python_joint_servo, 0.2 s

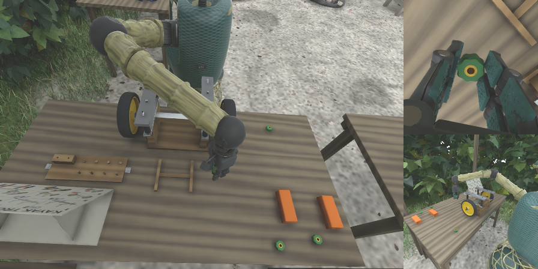R joints 118 17 63 75 -60 -81 -61, 865 -4 142, 1 0 -100, -94 -35 -1, 30. Torso joints 443. Base. Camera 1142 -130 768, -57 11 -82, 9 99 8
arm.servo_j([2.055, 0.296, 1.093, 1.308, -1.042, -1.406, -1.069])
arm.gripper.move(0.030)
torso.move(0.443)
base.move(0.000, 0.000, 0.000)

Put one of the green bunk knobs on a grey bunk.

arm.servo_j([2.091, 0.407, 1.138, 1.412, -1.073, -1.464, -1.403])
arm.gripper.move(0.018)
